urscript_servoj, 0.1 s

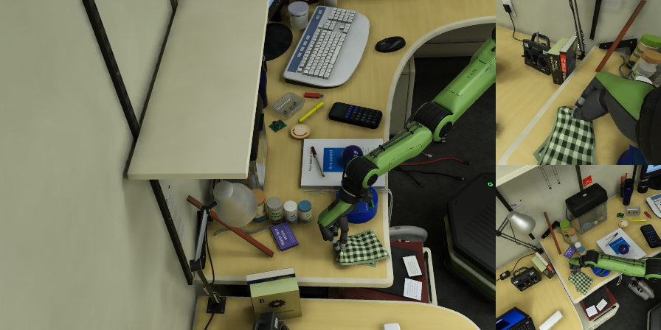R joints 69 0 30 -61 45, 807 -142 45, 16 42 -89, 81 -57 -12, 0, tips 14 37 126, 18 50 125, 6 44 68, -10 42 60. Torso joints 494. Camera 1475 540 1452, -36 -57 -74, -77 63 -12
servoj([1.2008, 0.0084, 0.5226, -1.0574, 0.7884])
rq_move(255)
set_thumb([0.014, 0.037, 0.126])
set_index([0.018, 0.050, 0.125])
set_middle([0.006, 0.044, 0.068])
set_ring([-0.010, 0.042, 0.060])
set_torso([0.494])

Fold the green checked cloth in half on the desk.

servoj([1.1911, 0.0222, 0.4611, -0.9003, 0.7404])
set_thumb([0.016, 0.049, 0.122])
set_index([0.019, 0.041, 0.123])
set_middle([0.006, 0.044, 0.066])
set_ring([-0.010, 0.042, 0.059])
